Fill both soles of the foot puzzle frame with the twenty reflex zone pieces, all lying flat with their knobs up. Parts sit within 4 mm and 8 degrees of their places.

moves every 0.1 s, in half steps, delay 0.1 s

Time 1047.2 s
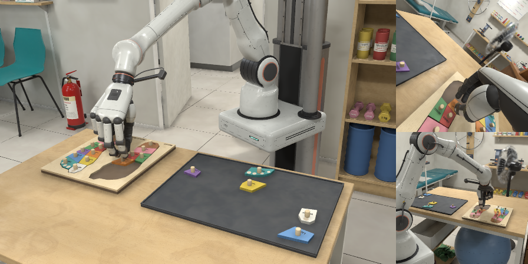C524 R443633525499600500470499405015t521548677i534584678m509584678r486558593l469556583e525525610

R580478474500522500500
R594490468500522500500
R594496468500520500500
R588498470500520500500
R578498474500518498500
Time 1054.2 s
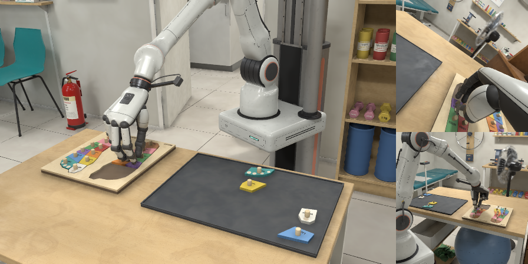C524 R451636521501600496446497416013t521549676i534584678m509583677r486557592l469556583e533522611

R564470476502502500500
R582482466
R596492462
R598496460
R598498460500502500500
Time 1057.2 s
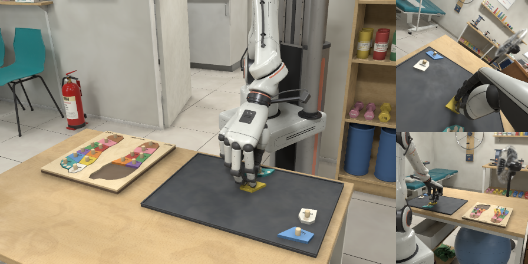C524 R532640487500600500443500418002t521554677i534576679m509579678r486557593l470556584e555520604

R496476504r500500496l500500497
R486462506t501505499i500497499m500496499r500500496l500500497
R472456510t500504499r500501497l501501497
R448462518500498500500
R426472524500496500500
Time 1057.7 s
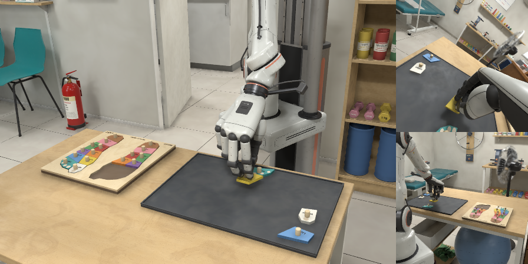C524 R529633488500600500443500418001t521555677i534575678m509579678r486558589l470556581e554519608

R410486528500496500500
R404494530
R402498532500498500500
R404498532
R404498532500498502500
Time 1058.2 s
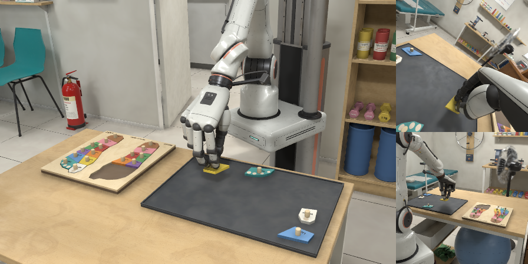C524 R505629495500600500446500416001t521555677i534575678m509579678r486558588l470557580e550518612

R402498532500496502500
R400498532500496502500
R402498532
R402498534500498502500
R404498532500496502500
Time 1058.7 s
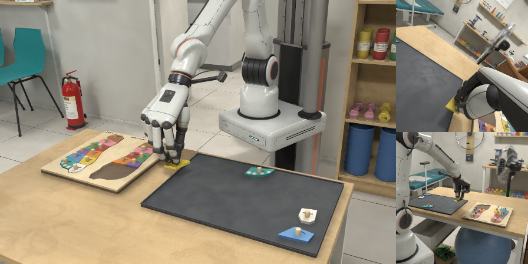C524 R479629503501600500448500415001t521555677i534575678m509579678r486558588l470557580e543520611

R404498532
R406498532500498502500
R404498532500498502500
R406500532500498502500
R414502530500496502500
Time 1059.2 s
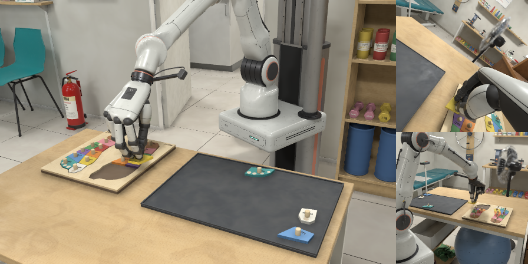C524 R452629511501600500451500413001t521555677i534575678m509579678r486558588l470557580e532523607

R424508526
R440516520
R458524514498500502500
R478524510
R490518506500500502500
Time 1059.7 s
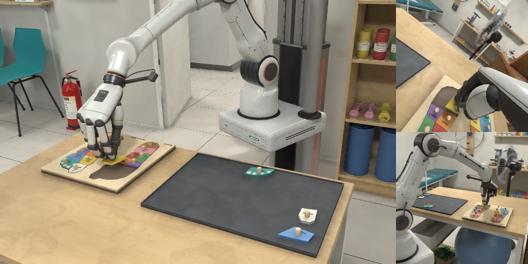C524 R433633517501600500453500412001t521555677i534575678m509579678r486558588l470557580e521528605

R498510502
hold
R502498502
hold
hold
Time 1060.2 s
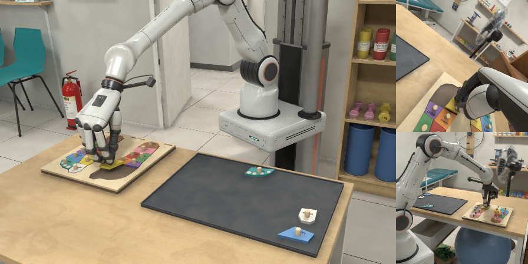C524 R432636517500600500453500412001t521555677i534575678m509579678r486558588l470557580e519529604

hold
R502498500500502502500
R502500500500504502500
R502506500
R500514502t500504499i499499500m499498499r500500499
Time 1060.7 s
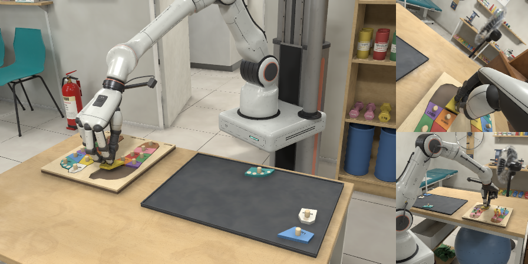C524 R432636517499600500451500413001t521555677i534575678m509579678r486558588l470557580e520529604

R500512504t500501500i500499500m500499500
R500506504500502500500t500499500i500501500m500501500r500500501
Rt500499500r500500501
Rt500498500i500502500m500502500
Rt500497500i500503500m500503500
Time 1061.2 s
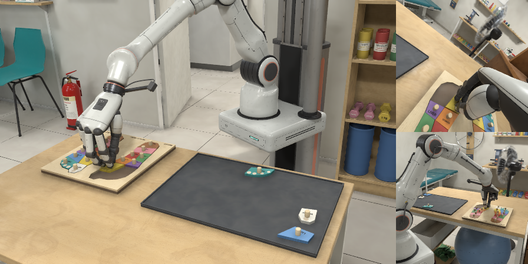C524 R432639517499600500450500413004t521553677i534576679m509580678r486558589l470557580e519529604

Rt500495500i500507500m500506500l500500501
Rt500497500i500507500m500504500r500500503l500500502
Rm500501500l500500502
R500496502i499501500r500500503l500500502
R502488502r500499502l500499502
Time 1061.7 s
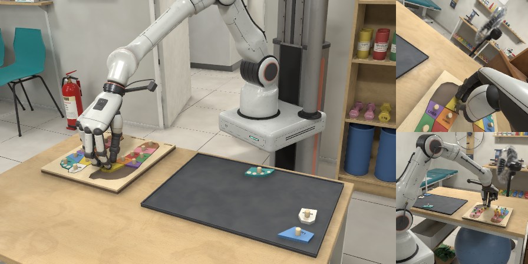C524 R432639517499600500450500413014t521549677i534584679m509585678r486558591l470557582e519529604

R502476502i500501500r500499502
R512464494t500499500m500501500l500499502
R526460484l501500501
R550466468500498500500l501500501
R570478454
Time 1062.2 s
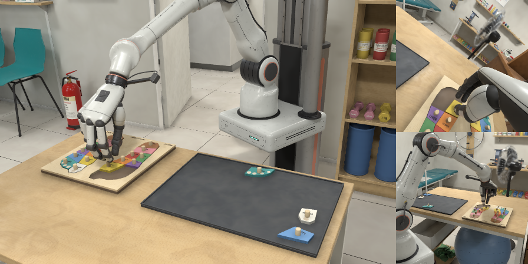C524 R436631515499600500450499413016t521548677i534585679m509585678r486557594l470556584e523527605

R580490446
R584494442
R588498442500498498500
R590496440
R588498442
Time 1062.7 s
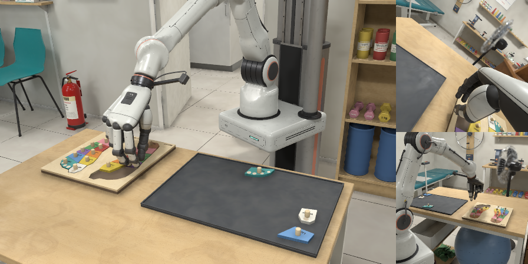C524 R458629499499600501451500413016t521548677i534585679m509585678r486557594l470556584e532525603

R586498442498498500500
R588498442
R588498442
R586498442500498498500
R588498440
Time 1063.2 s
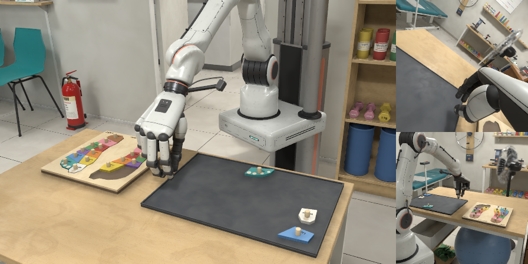C524 R482629483499600500452500412016t521548677i534585679m509585678r486557594l470556584e539524598

R588498442498498498500
R588496442
R588498444498498500500
R588498444
R586498442498498498500
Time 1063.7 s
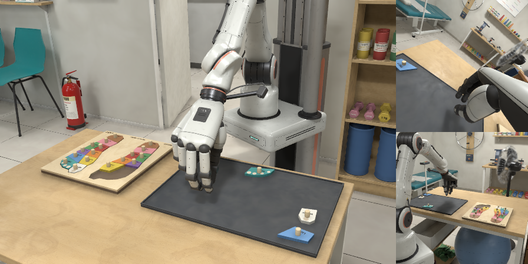C524 R506630466499600501453500412016t521548677i534585679m509585678r486557594l470556584e544527591

R588498442
R588498442500498500500
R588496444498498500500
R586496444
R586498442498498498500
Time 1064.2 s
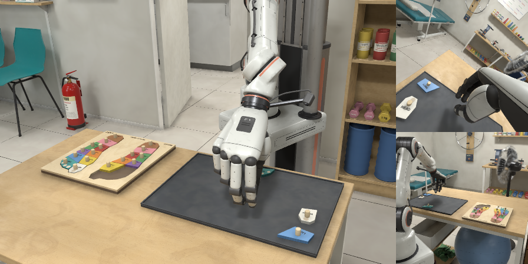C524 R530630449499600500454500411016t521548677i534585679m509585678r486557594l470556584e551532580

R582500446
R572502454498498500500
R558506464498498500500
R544514472
R528518482
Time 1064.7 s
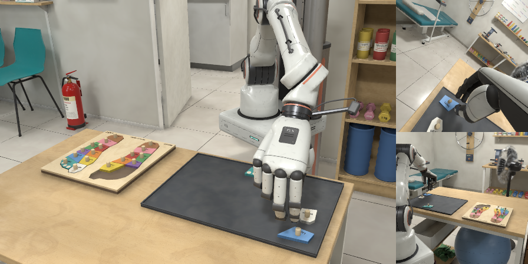C524 R549631436499600501456500410016t521548677i534585679m509585678r486557594l470556584e558541569

R516516492
R504508498
R500502502
hold
hold
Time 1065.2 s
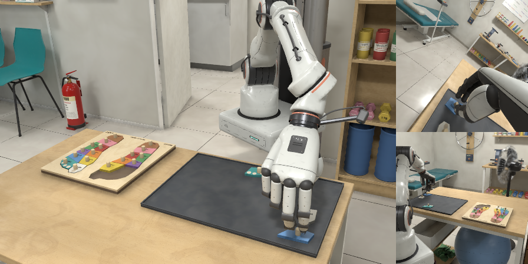C524 R552634434500600500456500410016t521548677i534585679m509585678r486557594l470556584e559544566

R500508502
R500520502t500505500i500495500m500496500
R500524504t500507500i500493500m500494500
R500516504t500507499i499493499
R500506502t500507499i499492499m500494499
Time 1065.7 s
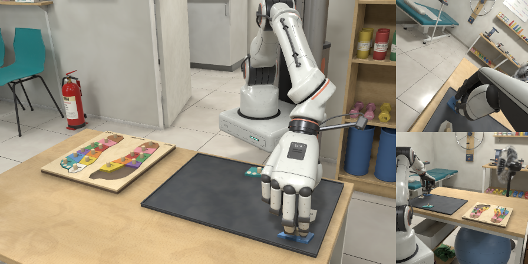C524 R552639434500600500456500410006t521553677i534579679m509580678r486557594l470556584e559545565

Rt500501500i500497500m500494500
Rt500503499i500499499m500499499r499500499l500500499
Rr499501497l500500497
R500488504t501504498r500500496
R498474504i499499500r500501496l500501497
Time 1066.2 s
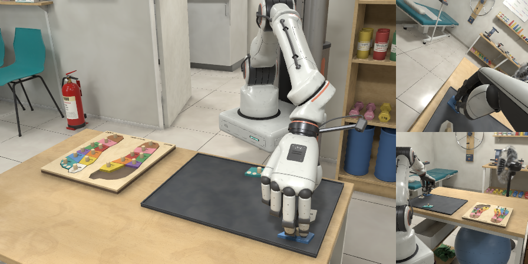C524 R552639434500600500456500410002t521555677i534577678m509579678r486557592l470556583e559545565

R488460512500498500500m499498499r500501497l501501498
R474456522
R452462536500496500500
R432474548500494500500
R420486558
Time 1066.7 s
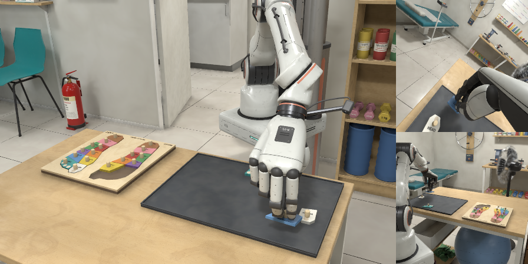C524 R544630440499600500458499409002t522555676i534578678m508578677r486558588l470557580e557539571

R416494562500496500500
R414498564500494500500
R414498564
R414496564502496500500
R414498564502494500500
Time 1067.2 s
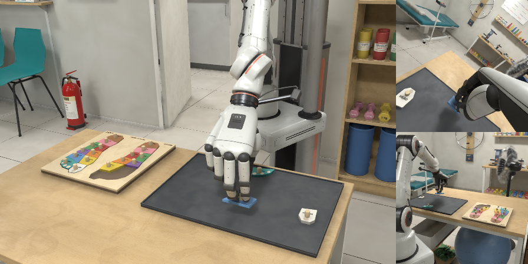C524 R521629456500600499462499408002t522555676i534578678m508578677r486558588l470557580e549530584

R414498564
R414498562500496500500
R412496564500496500500
R414498564502496500500
R414498564502494500500
